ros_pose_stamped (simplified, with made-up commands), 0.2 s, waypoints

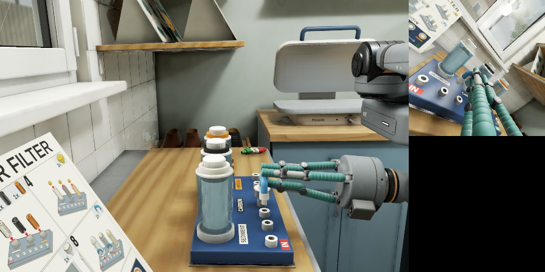R 470 335 977, 100 -5 8, -8 1 100, 20. Base. Camera 540 948 1207, 8 -97 -24, -100 -7 -3
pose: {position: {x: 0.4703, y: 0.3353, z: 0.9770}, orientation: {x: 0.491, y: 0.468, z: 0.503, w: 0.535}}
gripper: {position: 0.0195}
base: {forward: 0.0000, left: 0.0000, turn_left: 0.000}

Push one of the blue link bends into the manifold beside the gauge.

pose: {position: {x: 0.4641, y: 0.3430, z: 0.9570}, orientation: {x: 0.464, y: 0.483, z: 0.516, w: 0.535}}
gripper: {position: 0.0106}
